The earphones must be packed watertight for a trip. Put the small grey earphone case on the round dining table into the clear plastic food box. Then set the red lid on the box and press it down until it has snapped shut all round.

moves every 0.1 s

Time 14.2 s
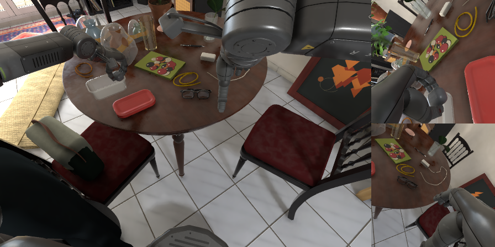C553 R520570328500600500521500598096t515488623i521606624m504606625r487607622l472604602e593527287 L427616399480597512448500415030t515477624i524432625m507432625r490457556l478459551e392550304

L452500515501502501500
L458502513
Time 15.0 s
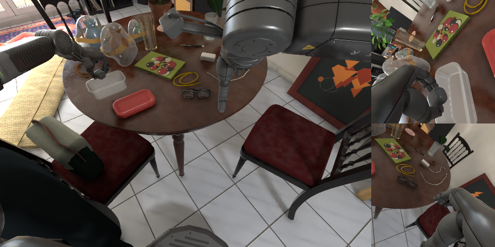C553 R520570327500600500521500598096t515488623i521606624m504606625r487607622l472604602e593527287 L408619405480597513447500415030t515477624i524432625m507432625r490457556l478459551e393555304

L501514499500501500500
L501529498
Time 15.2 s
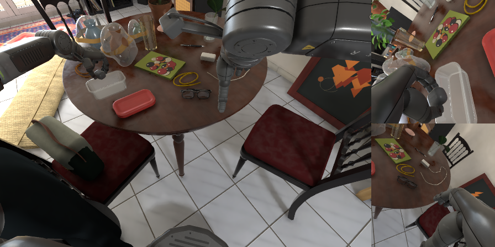C553 R520570327500600500521500598096t515488623i521606624m504606625r487607622l472604602e593527287 L408620405480597514446500416030t515477624i524432625m507432625r490457556l478459551e393556305

L501538498
L501534499
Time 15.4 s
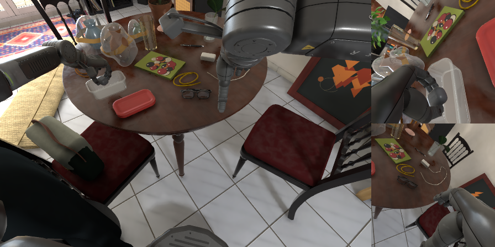C553 R520570327500600500521500598096t515488623i521606624m504606625r487607622l472604602e593527287 L408629405480597513446500416030t515477624i524432625m507432625r490457556l478459551e394560305

L501528499
L502519499e508509505
